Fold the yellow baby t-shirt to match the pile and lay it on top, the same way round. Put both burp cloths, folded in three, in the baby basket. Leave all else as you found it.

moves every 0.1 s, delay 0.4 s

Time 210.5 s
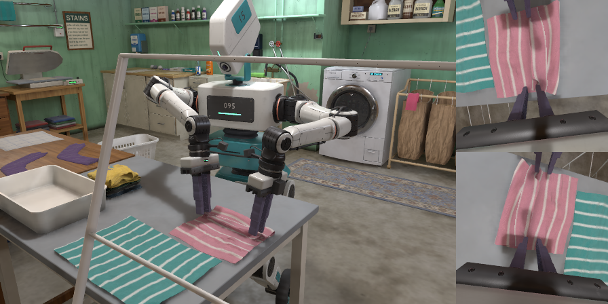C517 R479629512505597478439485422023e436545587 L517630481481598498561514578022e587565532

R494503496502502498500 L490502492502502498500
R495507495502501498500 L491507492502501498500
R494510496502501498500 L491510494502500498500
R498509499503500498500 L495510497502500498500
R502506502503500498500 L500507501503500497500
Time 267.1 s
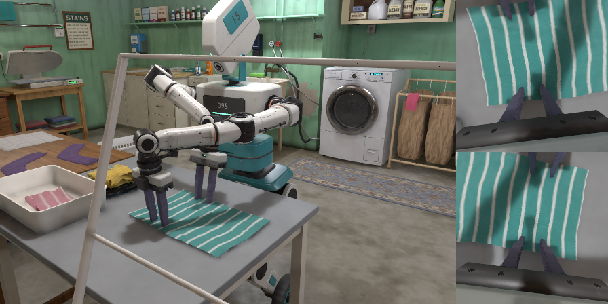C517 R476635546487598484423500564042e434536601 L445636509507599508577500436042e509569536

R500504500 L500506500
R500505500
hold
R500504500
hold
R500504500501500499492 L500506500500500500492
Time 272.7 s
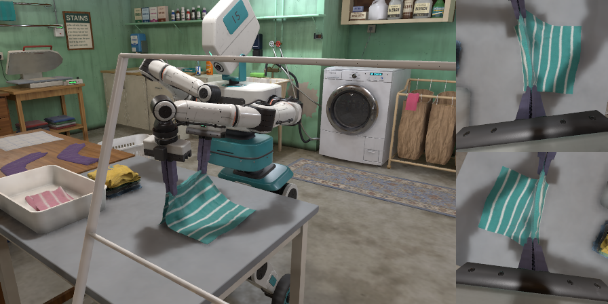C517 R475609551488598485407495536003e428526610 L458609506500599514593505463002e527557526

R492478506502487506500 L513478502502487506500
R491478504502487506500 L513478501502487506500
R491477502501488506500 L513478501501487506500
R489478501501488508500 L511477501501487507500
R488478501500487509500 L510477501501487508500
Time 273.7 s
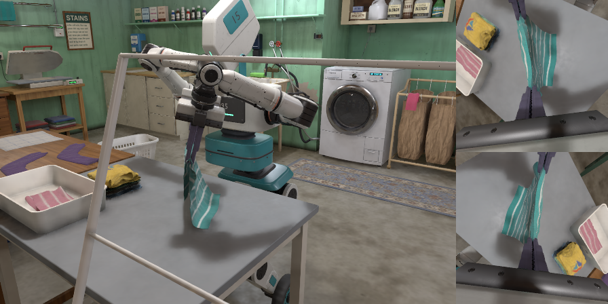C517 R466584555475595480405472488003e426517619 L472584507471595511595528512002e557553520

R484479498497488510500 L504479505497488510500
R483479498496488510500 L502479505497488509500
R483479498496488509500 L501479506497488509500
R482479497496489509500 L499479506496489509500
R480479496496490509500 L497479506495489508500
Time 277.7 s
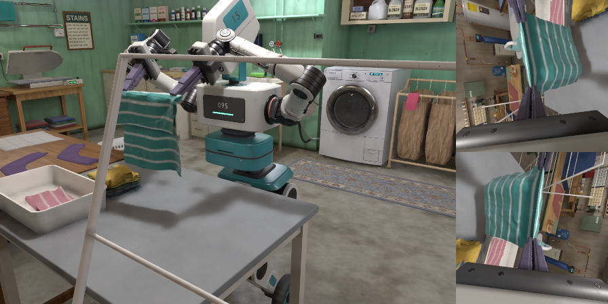C517 R418540546470557423472418450003e396523656 L460541522443556440528582550002e558533527

hold
hold
hold
hold
hold
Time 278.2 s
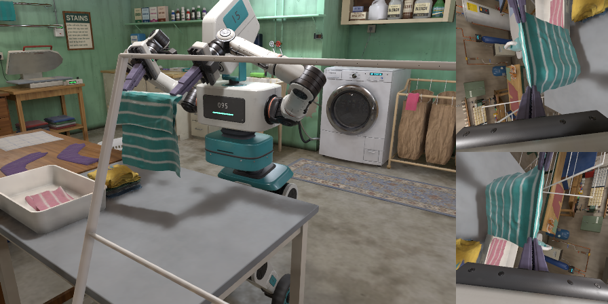C517 R418540546470557423472418450003e396523656 L460541522443556440528582550002e558533527

hold
hold
hold
B500500494
B500500480
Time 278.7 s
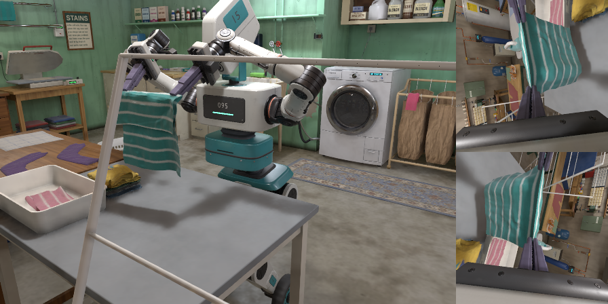C517 R418540546470557423472418450003e396523656 L460541522443556440528582550002e558533527

R499500501 B500500463
L499500501 B500500449
R499500502 L498500501 B500500441
R499500501 B500500440
R500500500500501500500 B500500445
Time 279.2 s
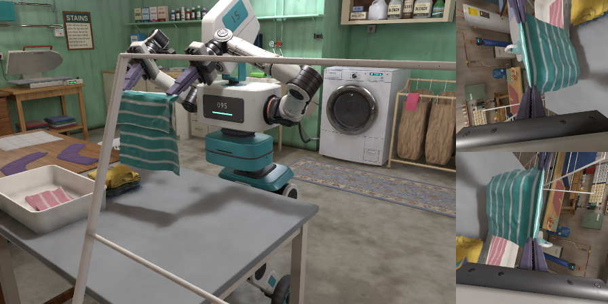C517 R412540552465557425469418452003e398523663 L453541525439556444531582548002e551533525

B500500457
B500500473
L502499499500500500500
R501500499
Re502497501
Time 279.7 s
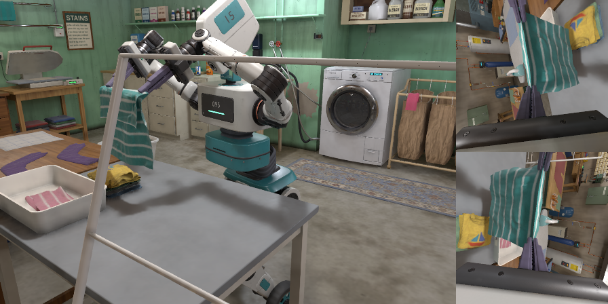C517 R395540576450557435459418460003e405523688 L429541541429556458541582540002e525532520

hold
R499500500
hold
hold
hold
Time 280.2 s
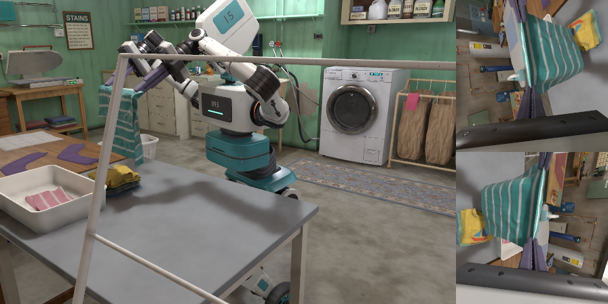C517 R394540578449557436459418460003e406522690 L428541543428556459541582540002e524532520

R500500500
hold
hold
R498500500 L498500500
R496500499500499499500 L496500500500499500500
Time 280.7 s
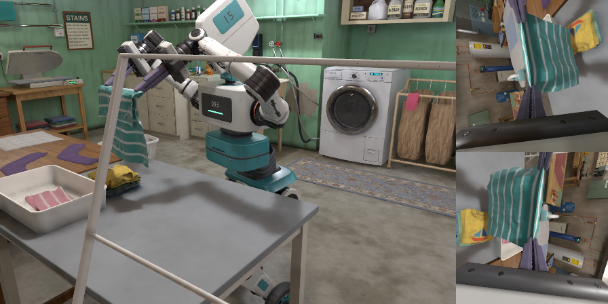C517 R394540577449557436459418460003e406523690 L428541543428556459541582540002e524532520

R492501499 L493500499
R489501499 L489500499
R485500498 L486501499
R482500498500500501500 L484501499
R480501497 L481501498500499500500
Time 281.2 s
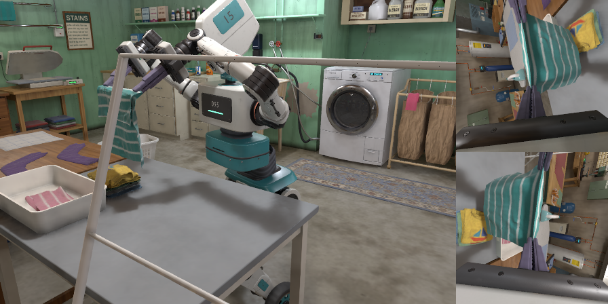C517 R392541577450557435458418460003e405523690 L426540542429556458541582540002e522532521

R478501497 L479501498
R476501497 L477501498
R474501496 L475500497500500501500
R473501496501500501500 L474501497
R472501496 L473501497500500501500
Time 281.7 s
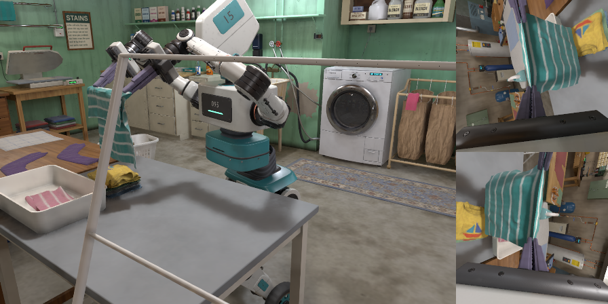C517 R382541575450557435459418460003e403526689 L416541541430557458541581541002e515532523

R472501496 L473501498
R471501496500499500500 L473501498500500501500
R471501496 L473501497501499501500
R472501496500500501500e499501493 L473501497
R473501496 L474501497
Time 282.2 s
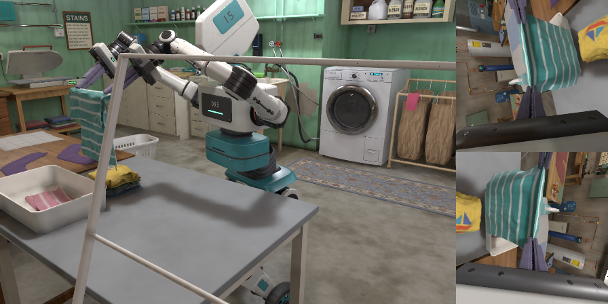C517 R367542573450558436459419458003e401530687 L402542540429557458541581542002e506532528

R474500497501500501500 L476500498
R475501497 L477501498
R477501497 L478501497500499500500
R480501497 L480501497
R482501498 L483500498500500501500
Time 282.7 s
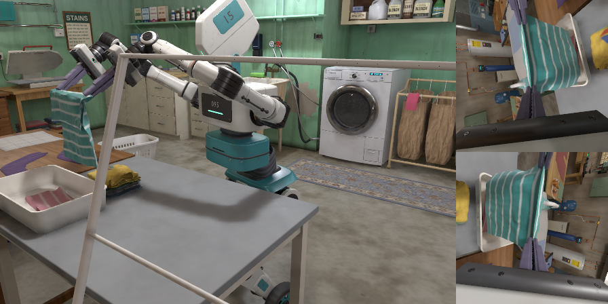C517 R352542571450558436460419457003e400532682 L387542538429557458540581543002e496533535

R485500498 L486500499
R487500498 L489500499
R491500499 L492500499
R495500499501500501500 L495500499
R498499500
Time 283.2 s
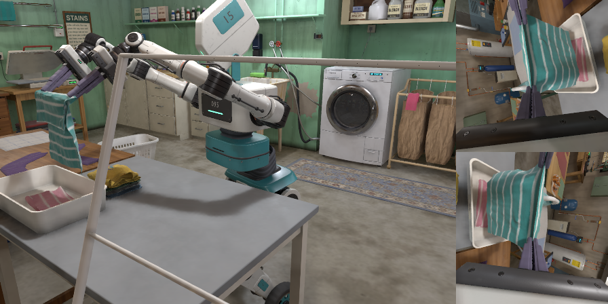C517 R341543569450558436461419457003e399534676 L376543537430557458539581543002e489534542

hold
hold
hold
R500500500
hold
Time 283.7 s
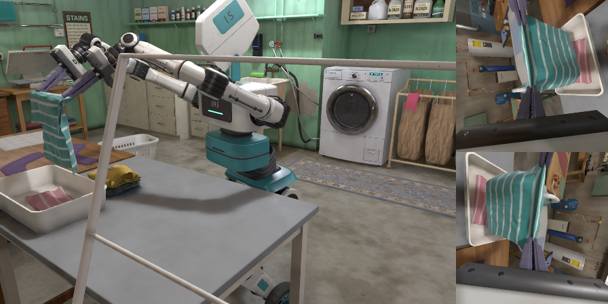C517 R338543568450559436461419456003e399534674 L374543536429557458539581543002e487534543

hold
hold
hold
hold
hold
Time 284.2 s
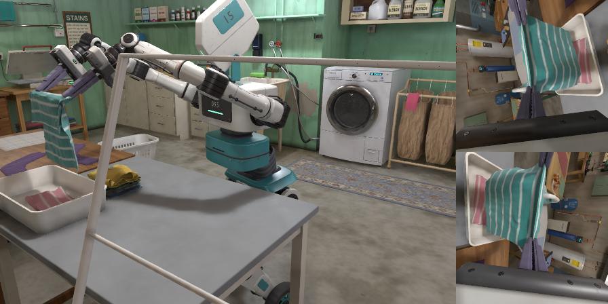C517 R338543568450559436461419456003e399534675 L374543536429557458539581543002e487534543

hold
hold
hold
hold
hold
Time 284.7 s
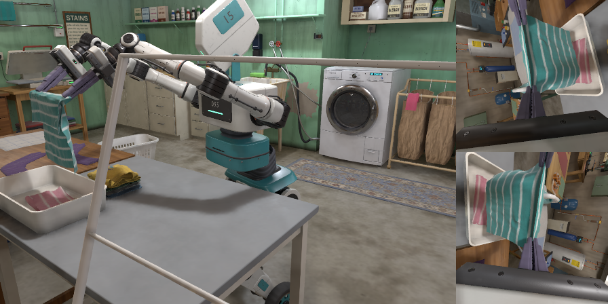C517 R338543568450559436461419456003e399534675 L374543536429557458539581543002e487534543

hold
R500502500 L500502500501499500500
R500505500500500499500 L500505500
R500510500 L501510500
R500514500501499499500 L501514500501499499500
R501518500 L501517500
R501520500501499499500 L502520500501499498500
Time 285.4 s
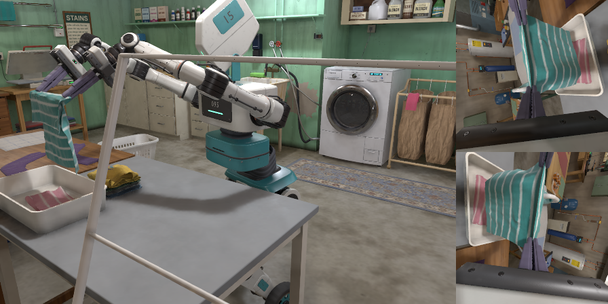C517 R338544568450559436461419456003e399534675 L374544536430557458539581544002e487535543

R501521500501499499500 L502521500502499499500
R501521501502499499500 L502520501502499499500
R501521502502499499500 L502521502501499499500
R501520503501500499500 L502520502501499498500
R502521503501500499500 L502521502502500498500
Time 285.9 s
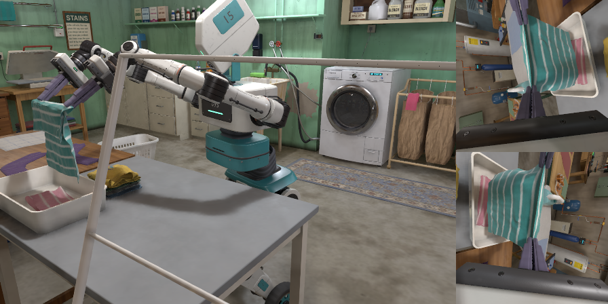C517 R339553568452561436460420454003e397538677 L375553536431559458540579546002e488539540

R502520502502500499500 L502521502
R499519499501500499500 L500519499
R496519496 L497518496
R494517493499500501500 L494516493499500500500
R492514491498500502500 L492515490499500501500
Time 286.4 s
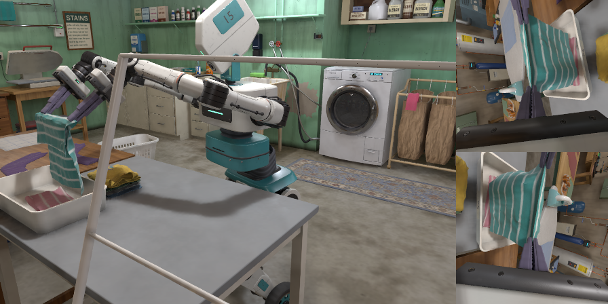C517 R339564570454563438459423452003e395542680 L375564538433562459541577549002e488543537

R490513489 L490513488499500502500
R489512487499500501500 L489512487498500502500
R488511487498501501500 L489511487
R489511488498501502500e500504489 L489511488499500501500
R490512488499500502500 L490512488498500501500
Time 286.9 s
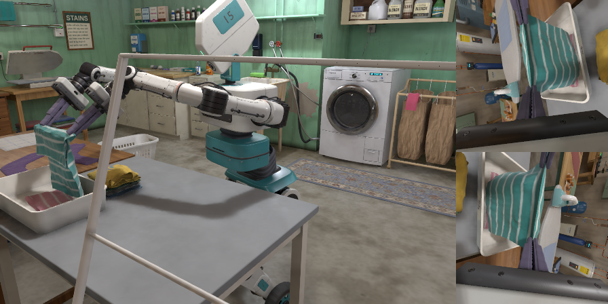C517 R337574566453562437460422453003e394547677 L373574534432561458540578548002e487548536

R490512489499500502500 L491513488498500502500
R490514489498500501500 L491514489
R490514489498500501500 L491514489498500501500
R491514489498500502500 L491513489498500501500
R491514490 L491514490499500502500
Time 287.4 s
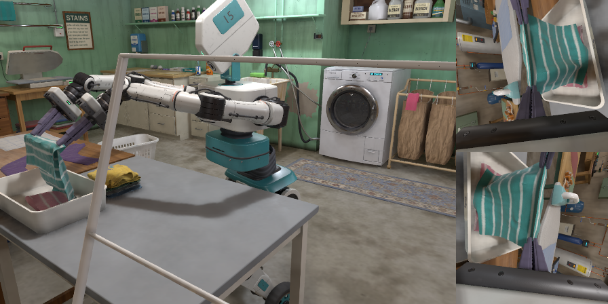C517 R330581558452559436462420455003e394550670 L366581526431558456538580546002e485553537

R491515490499500502500 L491514490498500502500
R490514490498500502500 L491515489
R490514490 L491515489498500501500
R491514490498501502500 L491514489498500502500
R491513489 L491514490498500502500
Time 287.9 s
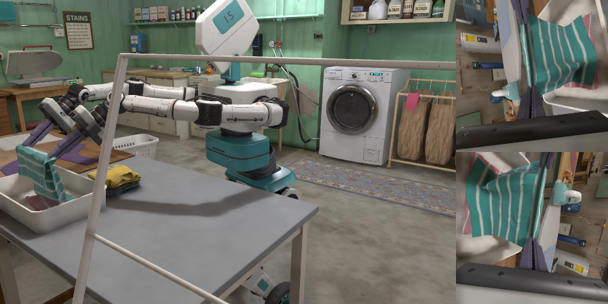C517 R326588553451557434463418457003e394556663 L362588521430555455536582544002e483558538

R491514490498500502500 L492513490498500502500
R492513491498500502500 L493513491498500502500
R492511492498500502500 L493511493
R494507495 L495507494499500501500
R497504497 L498504496
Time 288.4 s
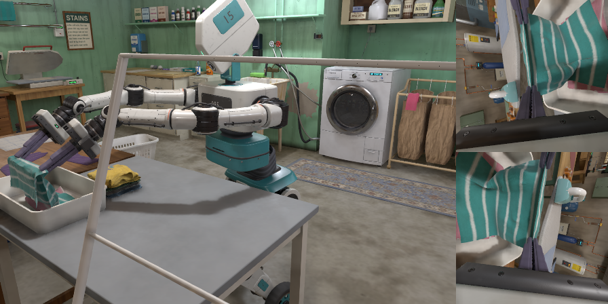C517 R321596547449553432466415460003e396562655 L356596515428551453534585541002e480564541

hold
L500500500
R499500500
L500500500
hold
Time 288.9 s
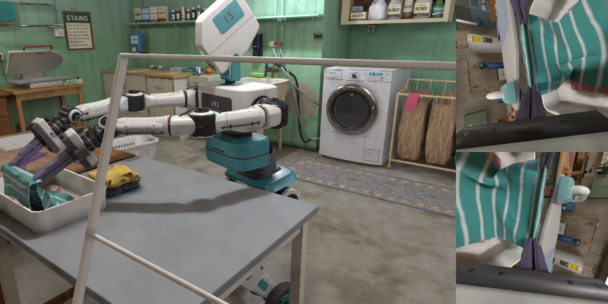C517 R318601543448550431468414461003e398566651 L354601511427549452533586539002e478567543

hold
hold
hold
hold
hold
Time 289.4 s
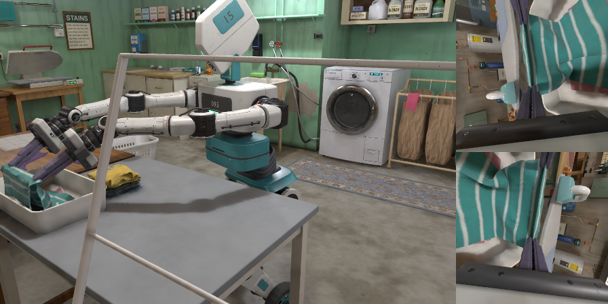C517 R318601543448550431468414461003e398566650 L354601511427549452533586539002e478567543

hold
R501498502 L501498501500499500500
R502495503 L503495503
R504491506500500499500 L505491506500499499500
R507488508501500498500 L507488507500498498500
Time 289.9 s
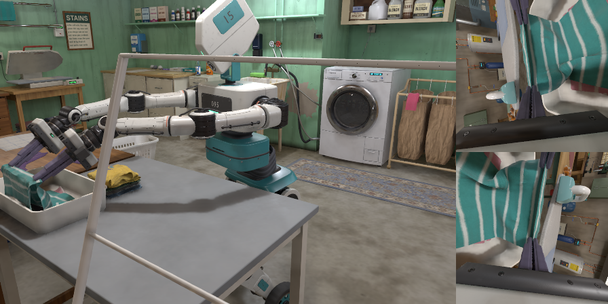C517 R318601543448550431468414461003e398566650 L354601511427549452533586539002e478567543

R508484510502499498500 L509485510500497497500
R509482511502499498500 L510483512500497497500
R510482512501499498500 L510482512501497497500
R510483512502499498500 L510482511501497497500
R510483512502499497500 L511483512501497496500
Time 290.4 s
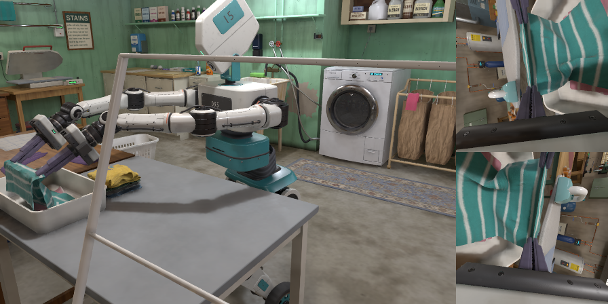C517 R320596546449552431466415460003e396562656 L356597515429551451533585540002e479563542

R510482512502499496500 L511483512501497496500
R511482512502498496500 L510483513502498496500
R511482512503498496500 L510482512502498495500
R510483512503498496500 L511482512502498495500
R510483513502498496500 L511483512502497496500
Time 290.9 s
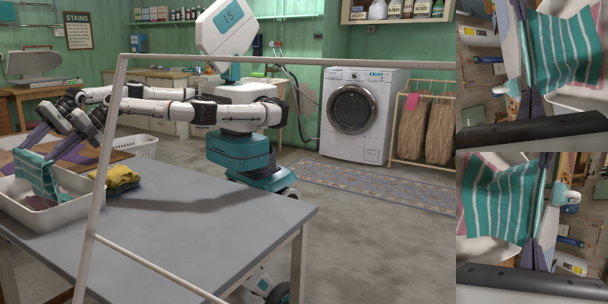C517 R326587553453557432463418457003e394555665 L362587521435556448536582543002e479555543

R511483513502498497500 L510483512503498496500
R511483512503499497500 L510483513503498496500
R511483512504499496500 L511482512503498496500
R510483512504499496500 L511483512503499496500
R509484511503499496500 L510485511503500496500
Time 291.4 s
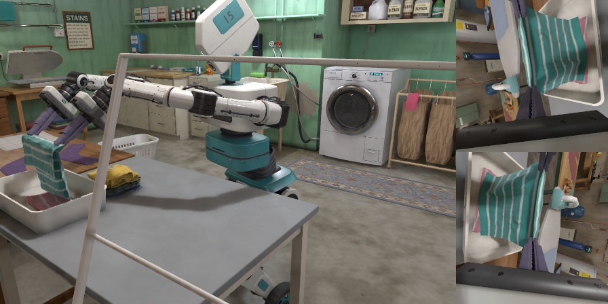C517 R331577560460563433459422452003e394550670 L368577528442563448541577548002e479548547

R508487509502500497500 L508487509502499497500
R506491506502500498500 L506491506502499498500
R503495504 L503494504
R502498502501500499500 L502498502500500499500
R500499501
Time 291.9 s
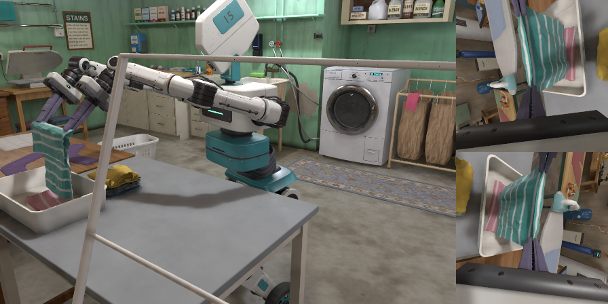C517 R337567567466569436455428447003e395544672 L373568535448570451545571554002e478542552

hold
hold
hold
hold
hold
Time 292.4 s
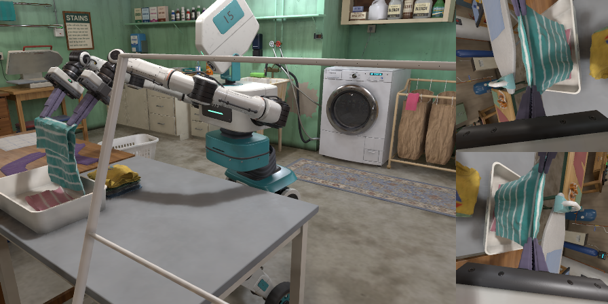C517 R338565568467571438454430445003e396543672 L375566537450571451546570555002e478540553

L500501499
hold
hold
hold
hold
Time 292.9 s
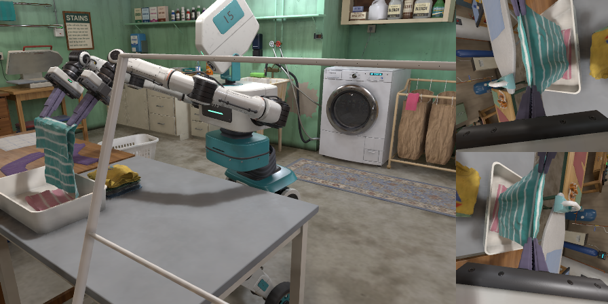C517 R338565568467571438454430445003e396543672 L375566537450571451546570555002e478541553

hold
R500500500
hold
hold
hold
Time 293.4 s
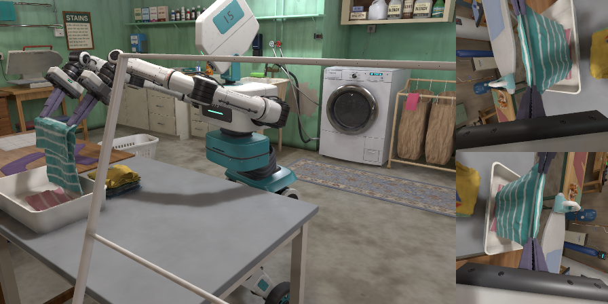C517 R338565568467571438454430445003e396543672 L375566536450571451546570555002e478541552

hold
hold
hold
hold
hold
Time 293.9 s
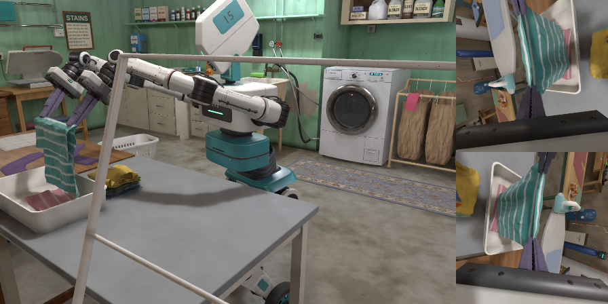C517 R338565568467571438454430445003e396543672 L375566536450571451546570555002e478541552

hold
R502501502 L502500501
R504501504 L504500503
R507503507 L506502506501500500500
R509505508 L508505508
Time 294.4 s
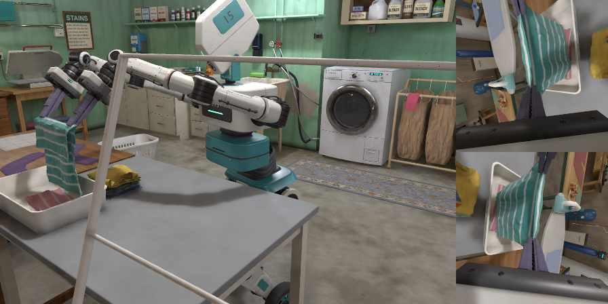C517 R338565568467571438454430445003e396543672 L375566536450571451546570555002e478541552

R507509506500499500500e499501513 L507509506
R504512503 L504511503
R501515501 L501514500
R498516499 L498515498
R495513495499500500500 L495514495
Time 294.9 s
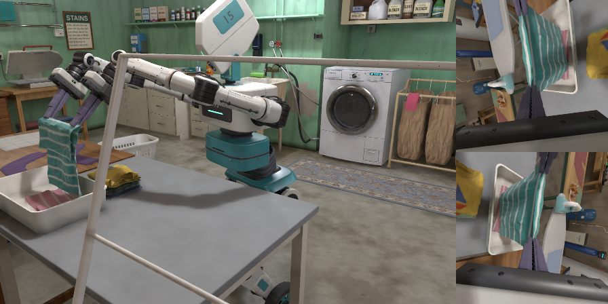C517 R342567571467571438454430445003e395544678 L378567539449571452546570555002e480541549

R492510491499500501500 L493510491499500501500
R490508488499500502500 L490507488498500502500
R489506487498500502500 L488506486498500502500
R488505487498500502500 L488506486498500502500
R488504487497501503500 L488504486497500502500
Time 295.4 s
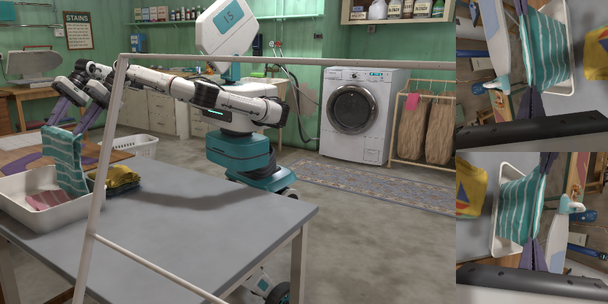C517 R341575570467570437454430446003e394547678 L377575538450572452546570555002e480545547

R489503486497501503500 L489503486497500503500
R488503487497500503500 L488503487497500504500
R488502487496500504500 L488503486496500503500
R488502487496501504500 L488502487496501503500
R490503488497501503500 L489502487497501504500
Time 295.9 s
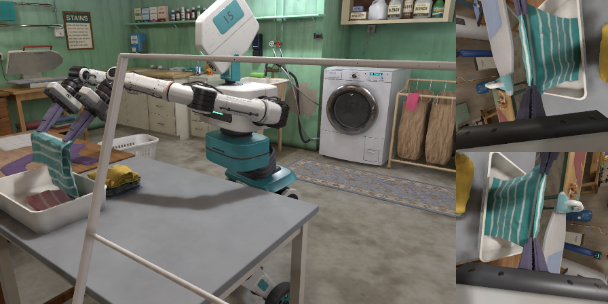C517 R335578563464566434457426449003e394550671 L370578530447567449543574552002e478548549

R491504488497500503500 L490504487497500503500
R491506489497500503500 L491506489497500503500
R491507491497501502500 L492508492498501503500
R492510491498501502500 L493510492498501503500
R493512492498501503500 L493512492498501502500
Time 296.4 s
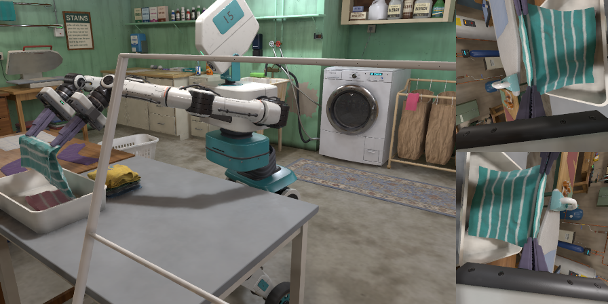C517 R329580556460560431461420453003e394553665 L364579523442561445539579547002e476551550

R493514493498501503500 L494514493499501502500
R493515493498501502500 L494514493499501502500
R494515492499501502500 L494515492498501502500
R494515492499501502500 L494515493498501502500
R493513493498501502500 L495514494498501503500
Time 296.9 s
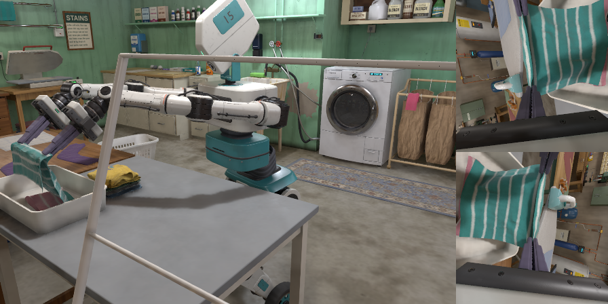C517 R324585550457555428465417458003e395558661 L360585518439556444536583543002e476556549

R494514494498501503500 L495514494498501503500
R494514494498501503500 L495514494499501502500
R494514494498501502500 L495514494499501502500
R495512494498501502500 L496513495498501502500
R496511495499501502500 L497511496498501502500
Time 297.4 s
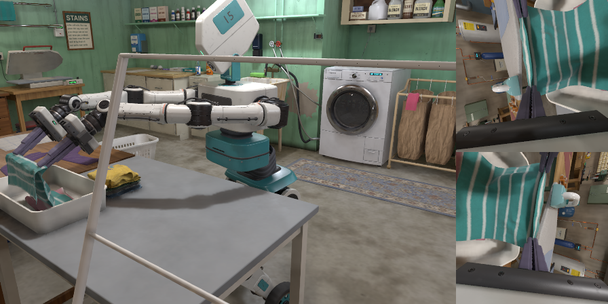C517 R321593546454551427467414461003e395563656 L357593514435551443533586540002e475561548

R497507497 L498507497499501502500
R498504498499501501500 L499504498
R499502499 L499502499
R500501501500500500500
R500500501
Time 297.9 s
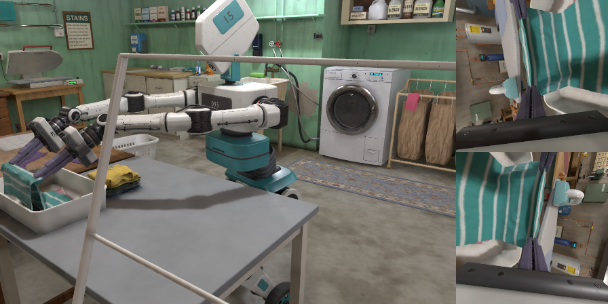C517 R318600543451547427470412463003e397568652 L354600511433547443530588537002e475566548

hold
hold
hold
hold
hold
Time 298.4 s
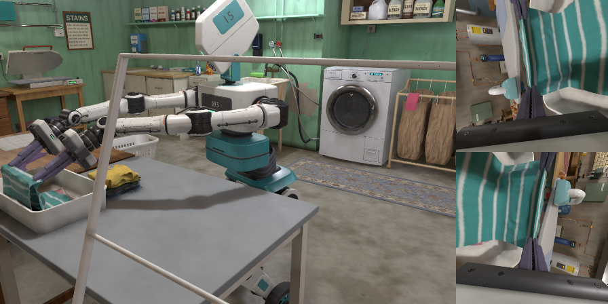C517 R318601543450546427470412464003e397568652 L354601511432547443530588537002e475566548

R501501501501500499500 L501501501
R502503502 L503503502501500499500
R504506504503500498500 L504507504503500497500
R505509507505500496500 L505510507504500496500
R507511509506500495500 L507512509505500495500
R509513510506500495500 L509513509506500495500
R509514510506500494500 L509513510506500494500
R508513510507500494500 L509513510506500494500
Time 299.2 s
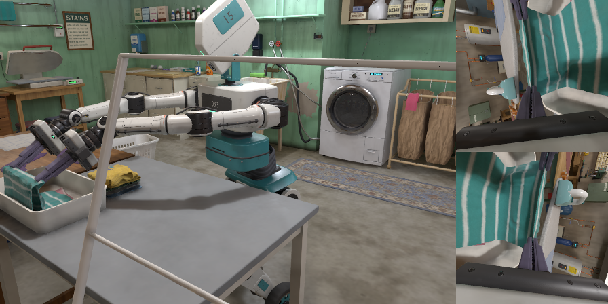C517 R319603544452550428468414461003e397568653 L355603512433550445532586539002e475566548

R509513511507500494500 L509513510506500494500
R510513511507500494500 L509513510507500495500
R509513511507500494500 L509513511507500495500
R509513511507500494500 L509513510506500494500
R510513510507500494500 L509513510506500494500
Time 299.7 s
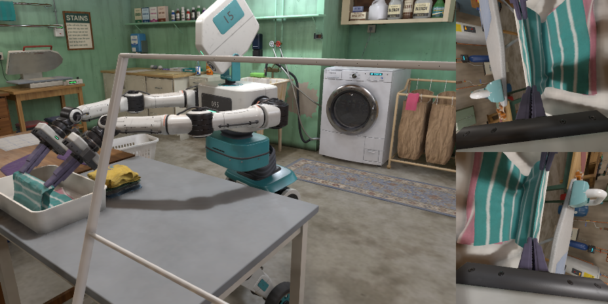C517 R324611550458565436458424450003e396566655 L360611518440564452542576549002e476566546

R509512511508500494500 L509513510507500494500
R509512511508500493500 L510513510507500494500
R510512511507500493500 L510512511506500494500
R510512512507500494500 L510511511506500494500
R510511512508500494500 L510511512507500494500
